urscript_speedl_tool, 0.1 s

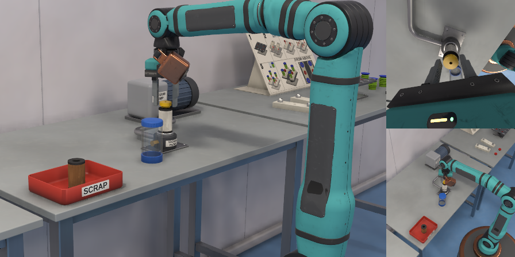R -70 392 1798, 0 100 0, 98 0 -20, 44. Camera 530, 1 25 97, 100 -2 0

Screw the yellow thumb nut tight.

speedl(in_tool([0.000, 0.000, 0.000, -0.02, -0.01, 0.14]), a=5)
rq_move(197)
